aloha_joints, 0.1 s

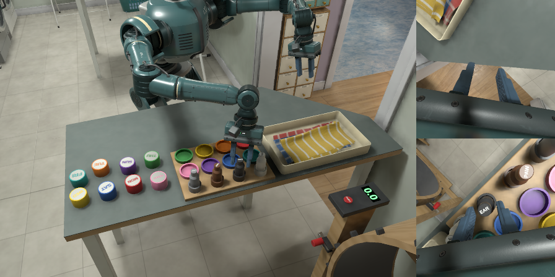R joints 96 38 -99 69 -101 89 -85, 599 -322 78, 13 -27 -95, -89 -45 1, 38. L joints 95 36 -83 91 83 -91 -38, 544 159 144, 25 -1 -97, -97 5 -25, 39. Torso joints 293. Base. Camera 1006 -916 822, -50 55 -67, 75 66 -2
[1.656, 0.628, -1.447, 1.595, 1.448, -1.591, -0.665, 0.35, 1.676, 0.658, -1.729, 1.212, -1.764, 1.548, -1.484, 0.34, 0.293, 0.000, 0.000, 0.000]

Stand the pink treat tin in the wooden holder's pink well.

[1.656, 0.628, -1.447, 1.596, 1.447, -1.591, -0.665, 0.35, 1.725, 0.669, -1.713, 1.244, -1.745, 1.606, -1.478, 0.34, 0.293, 0.000, 0.000, 0.000]
